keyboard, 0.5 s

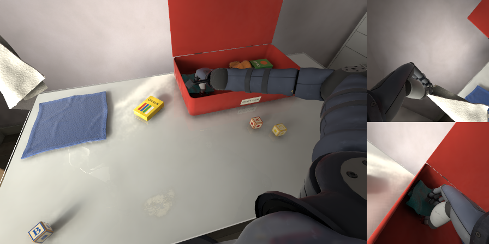R 72 505 628, -7 95 29, -23 -30 92, 40, tips 15 19 124, 21 74 125, 4 74 125, -13 75 121, -27 77 109. L -434 79 395, -20 88 43, -1 43 -90, 0, tips 13 -37 125, 17 -50 125, 4 -49 127, -13 -47 122, -28 -49 110. Base. Head -28 50. Camera 546, 0 77 64, 100 0 0

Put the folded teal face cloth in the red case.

R> f13 s1 x1
